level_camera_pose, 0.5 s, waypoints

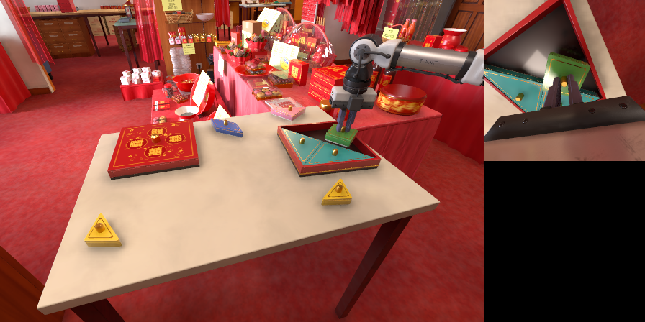R 311 364 644, 0 100 0, 99 0 -11, 14. Base. Camera 441, -1 61 79, 100 1 0
R578591411500600500599500489014 B500500500

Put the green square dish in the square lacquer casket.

R577597410500600500599500489000
